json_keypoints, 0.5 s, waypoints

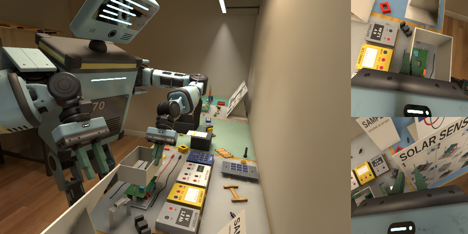R 452 -292 243, 56 -4 -83, 0 -100 5, 27. L 422 -40 144, 19 -61 -77, -95 -30 0, 2. Base. Camera 823 -537 505, -52 80 -29, 83 56 5
{"right": {"points": [385.4, -286.7, 342.2, 452.2, -268.1, 241.5, 452.2, -315.0, 243.8]}, "left": {"points": [398.9, 33.1, 236.2, 411.1, -43.7, 144.1, 432.5, -36.9, 144.1]}, "base": [0.0, 0.0, 0.000]}

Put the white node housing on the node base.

{"left": {"points": [399.8, 30.7, 172.2, 413.0, -45.8, 80.1, 432.0, -39.8, 80.1]}}
